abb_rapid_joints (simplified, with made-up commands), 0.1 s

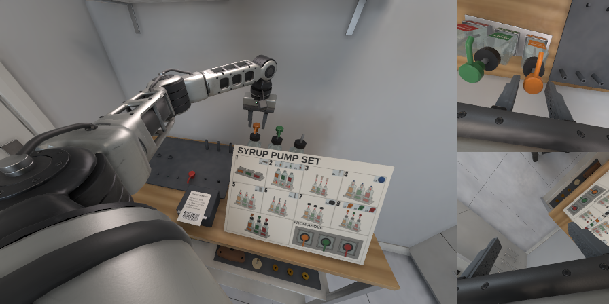R joints -18 132 40 103 -48 94 -145, 371 -284 432, 0 0 -100, 0 100 0, 110. L joints 89 47 -81 67 81 -92 47, 569 358 239, 11 6 -99, -46 89 0, 42. Torso joints 480. Base. Head 44 40. Camera 101 60 543, 55 54 -64, 70 -71 0
T_ROB_R: MoveAbsJ [-17.9,131.5,39.7,102.5,-48.4,94.4,-144.7], v10, fine, tool0;
T_ROB_R: g_MoveTo 110.0;
T_ROB_L: MoveAbsJ [88.9,46.5,-81.3,66.7,80.7,-91.9,46.8], v10, fine, tool0;
T_ROB_L: g_MoveTo 42.0;
Set_torso [480.0];
Set_base [0.0,0.0,0.0];
Set_head [44.4,39.6];

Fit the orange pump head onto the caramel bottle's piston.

T_ROB_L: MoveAbsJ [88.8,47.3,-81.2,68.1,80.3,-91.3,47.4], v60, fine, tool0;
Set_base [0.0,-0.1,0.0];
Set_head [44.3,39.5];
